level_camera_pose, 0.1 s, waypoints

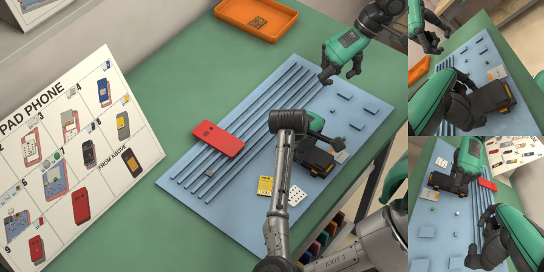R 308 1090 1047, 0 100 0, -91 0 -42, 22, tips 17 21 107, 17 73 107, 6 44 74, -10 40 66, -22 39 59. L 225 1142 885, 0 100 0, -52 0 -85, 30, tips 12 -15 124, 16 -76 126, 7 -44 64, -9 -41 57, -21 -41 52. Base. Camera 1180, -1 78 63, 100 1 0
R577773512500600500409500458022t500500500i500500500m500500500r500500500l500500500 L556786471500600500448500415030t500500500i500500500m500500500r500500500l500500500 B500500500

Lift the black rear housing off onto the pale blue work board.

R577773512500600500409500460022t499501500i500500501 L556785471500600500450500413017t506483498i502518497m500499499r499499499
